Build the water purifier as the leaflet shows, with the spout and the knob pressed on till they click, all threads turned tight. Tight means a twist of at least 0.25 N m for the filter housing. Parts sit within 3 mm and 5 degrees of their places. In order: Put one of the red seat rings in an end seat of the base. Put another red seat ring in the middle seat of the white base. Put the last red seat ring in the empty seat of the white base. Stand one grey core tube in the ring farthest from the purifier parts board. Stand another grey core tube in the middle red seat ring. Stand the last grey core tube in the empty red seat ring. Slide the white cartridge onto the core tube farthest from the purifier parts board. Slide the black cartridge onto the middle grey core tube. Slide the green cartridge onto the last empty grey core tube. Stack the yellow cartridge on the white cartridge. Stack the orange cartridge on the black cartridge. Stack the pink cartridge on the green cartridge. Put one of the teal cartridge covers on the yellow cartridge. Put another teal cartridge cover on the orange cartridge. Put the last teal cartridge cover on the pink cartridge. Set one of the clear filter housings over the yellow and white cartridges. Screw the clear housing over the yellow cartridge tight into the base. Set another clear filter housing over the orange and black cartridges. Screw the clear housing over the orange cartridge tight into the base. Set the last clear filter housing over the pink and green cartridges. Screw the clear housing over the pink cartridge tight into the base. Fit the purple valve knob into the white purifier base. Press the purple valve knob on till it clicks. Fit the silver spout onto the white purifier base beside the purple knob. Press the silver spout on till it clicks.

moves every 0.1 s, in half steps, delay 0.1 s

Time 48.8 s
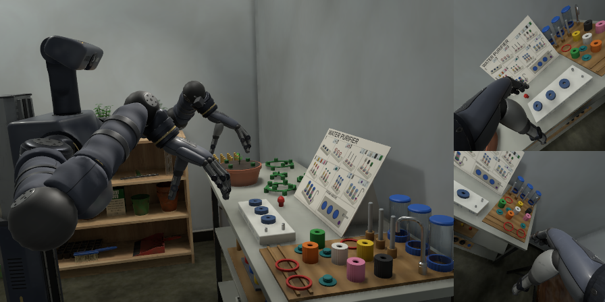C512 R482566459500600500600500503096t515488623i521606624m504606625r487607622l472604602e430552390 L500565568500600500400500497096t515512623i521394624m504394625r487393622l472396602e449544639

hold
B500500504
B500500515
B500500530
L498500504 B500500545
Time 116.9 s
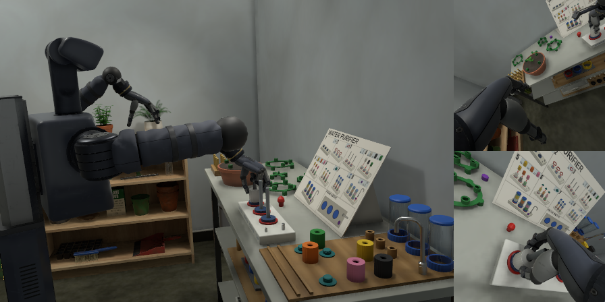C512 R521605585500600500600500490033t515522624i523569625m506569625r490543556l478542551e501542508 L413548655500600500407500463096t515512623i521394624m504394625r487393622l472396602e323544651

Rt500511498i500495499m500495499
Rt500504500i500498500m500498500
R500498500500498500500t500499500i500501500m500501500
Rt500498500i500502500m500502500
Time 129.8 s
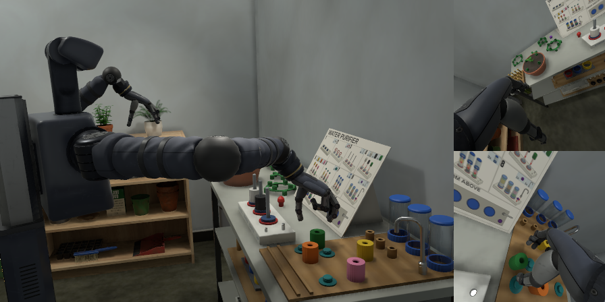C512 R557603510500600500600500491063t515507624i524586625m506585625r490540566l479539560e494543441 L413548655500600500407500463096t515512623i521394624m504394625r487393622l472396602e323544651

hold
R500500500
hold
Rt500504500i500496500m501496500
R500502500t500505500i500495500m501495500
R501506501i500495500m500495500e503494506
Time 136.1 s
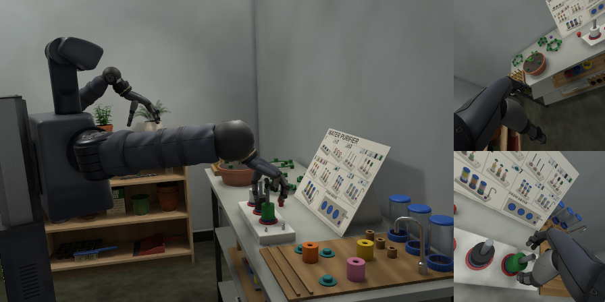C512 R530597541500600500600500491061t515508625i524585626m506584626r490542560l478540554e502538463 L413548655500600500407500463096t515512623i521394624m504394625r487393622l472396602e323544651

R566508433r500500502l500500502e482502444
R572518425r500500502
R572520425r500500502
R572520428r500500502l501500501
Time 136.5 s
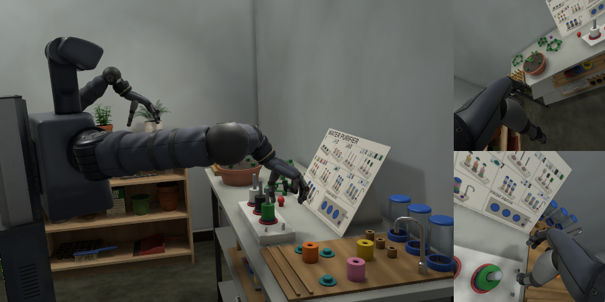C512 R543597528499600500600501491063t515507625i524586625m506586626r490541564l478540558e498539452 L413548655500600500407500463096t515512623i521394624m504394625r487393622l472396602e323544651

R572518428r500499501
R572518428r500499501e486504472
R572518428l500499501
R572518428
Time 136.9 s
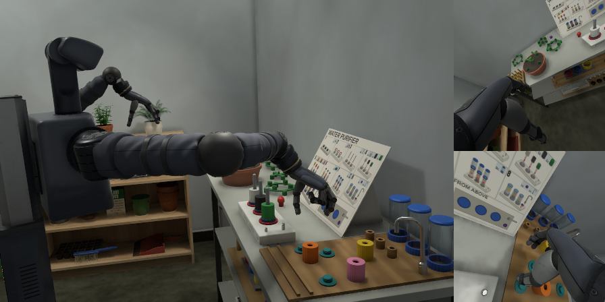C512 R558601513499600500600501491063t515507625i524586625m506586626r490540566l479540559e495542444 L413548655500600500407500463096t515512623i521394624m504394625r487393622l472396602e323544651

R572518428
R572518428
R571518429
R560516438
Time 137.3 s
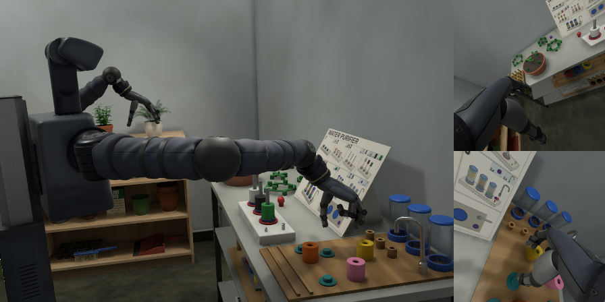C512 R574605497499600500600501491063t515507625i524586625m506586626r490540566l479539560e494544441 L413548655500600500407500463096t515512623i521394624m504394625r487393622l472396602e323544651

R548512452e505502509
R527506473
hold
R499500501499500499500
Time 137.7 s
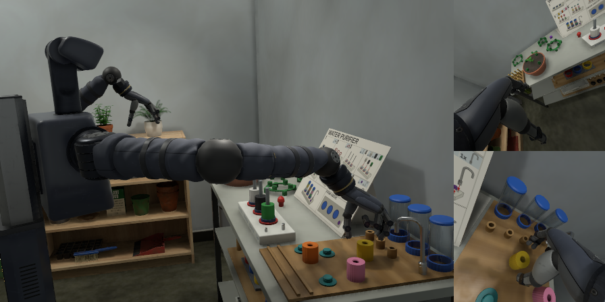C512 R584607487499600500600501491063t515507625i524586625m506586626r490540566l479539560e495545443 L413548655500600500407500463096t515512623i521394624m504394625r487393622l472396602e323544651

hold
hold
R501502499t500503500i500496500m500495500
R503506500t500504500i500495500
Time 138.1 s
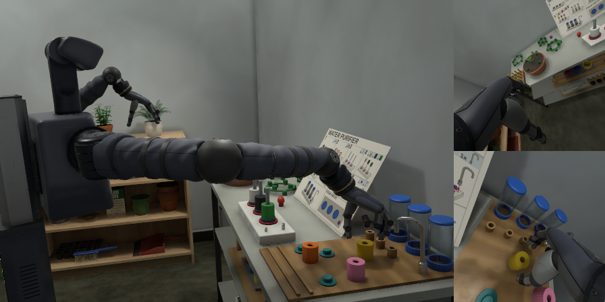C512 R584607487500600500600500491063t515507625i524586625m506586626r490540566l479539560e495545443 L413548655500600500407500463096t515512623i521394624m504394625r487393622l472396602e323544651

R501516501m500494500
R500524500t500504500i500495500m500494500
R500526500t500504500i500495500m500494500
R500524500t500504500i500495500m500494500
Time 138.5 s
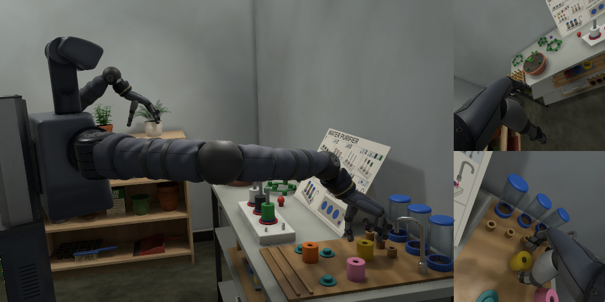C512 R584610487500600500600500491053t515511625i524581626m506579626r490540566l479539560e495546443 L413548655500600500407500463096t515512623i521394624m504394625r487393622l472396602e323544651

R500518500t500504500i500495500m500494500
R500514500t500504500i500495500m500494500
Rt500504500i500495500m500494500
Rt500505500i500495500m500494500
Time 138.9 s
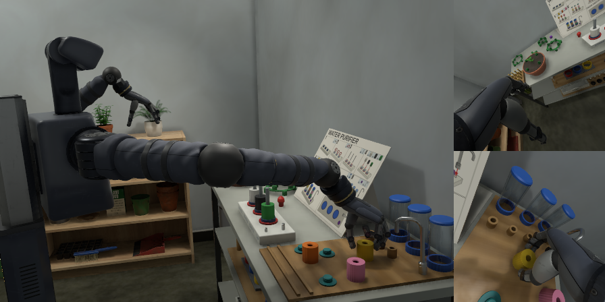C512 R585614487500600500600500491043t515516625i524575626m506572626r490540566l479539560e495548444 L413548655500600500407500463096t515512623i521394624m504394625r487393622l472396602e323544651

Rt500505500i500494500m500493499
Rt500501500i500494500m500499499
Ri500494500
Rt500505499i500499500m500497499
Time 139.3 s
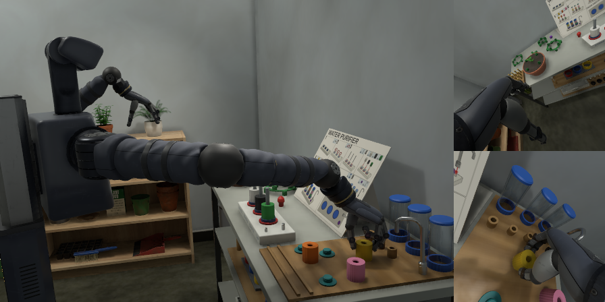C512 R585615487500600500600500491035t515518625i524568626m506567626r490540566l479539560e495548444 L413548655500600500407500463096t515512623i521394624m504394625r487393622l472396602e323544651

R499496499t501511498i499498499m500494498r500500498l500501498
R496490504t501515497i499496498m500493498r500500497l501500497
R481480527t501513498l501501497
R466472555m500493498r500500497l501501497
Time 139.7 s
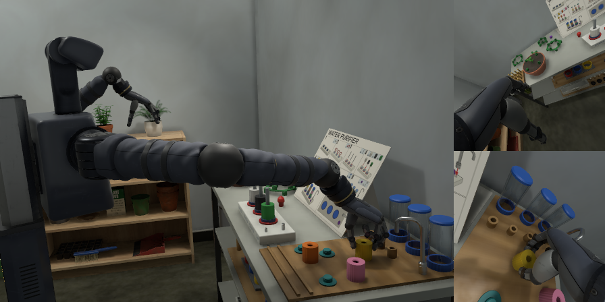C512 R584614487500600500600500491033t515519624i524567625m506567626r490540564l479539558e495547444 L413548655500600500407500463096t515512623i521394624m504394625r487393622l472396602e323544651

R452464575i499495499r500500497e504484507
R444460588r500500497l500500498e506480513
R441462590r500500497l500500498e510480523 Le500502500
R441464590t500513498i499494499m500492498l500500498e513480529
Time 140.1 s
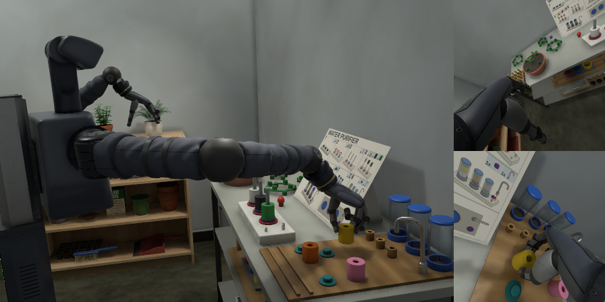C512 R575607502500600500600500491033t515520624i524567625m506567626r490540561l479540555e496544445 L413548655500600500407500463096t515512623i521394624m504394625r487393622l472396602e323543650

R443462589t500515497i499493498m500491497r500501497l500501498
R444462590t500516497l500501498
R443464589l500501498
R443462589r499501499e516478550
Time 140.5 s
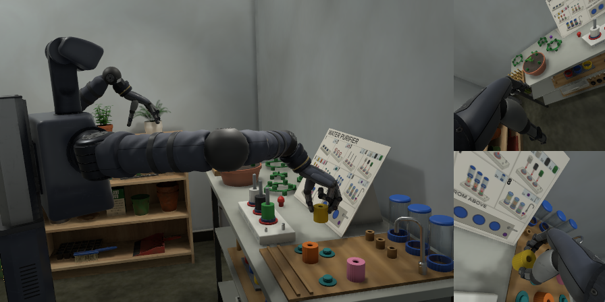C512 R563599521500600500600500491032t515519624i524567625m507567626r490541558l479541553e499541452 L413548655500600500407500463096t515512623i521394624m504394625r487393622l472396602e323544651

R441462590t501516497r499501499l500501499e516476560
R441462590e515478565
R441464590e512476567
R443462589r500502499e509476573
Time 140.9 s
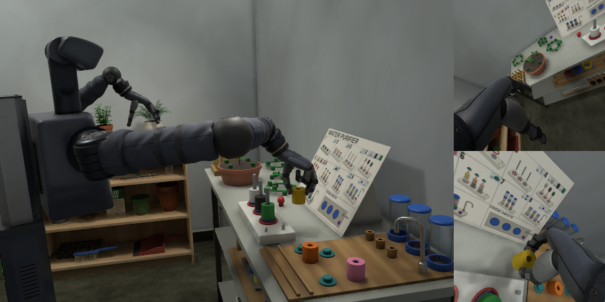C512 R550591540500600500600500491032t515520624i524567625m507567626r490542557l478542551e502536464 L413548655500600500407500463096t515512623i521394624m504394625r487393622l472396602e323544651

R443462589e506478575
R443464589e501476579
R443462589
R443464589
